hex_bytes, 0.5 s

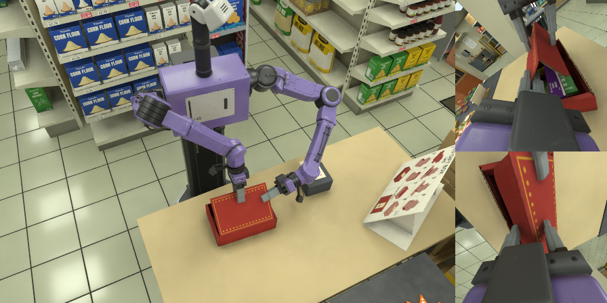R 27 1218 789, 9 95 -28, 27 -30 -91, 51. L 128 1235 785, -87 19 -44, -19 71 68, 8. Base. Camera 2181, -1 77 64, 100 1 0

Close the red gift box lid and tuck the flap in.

7FA6E89005287E18147947D79128098C67FCAE4ED2800800800
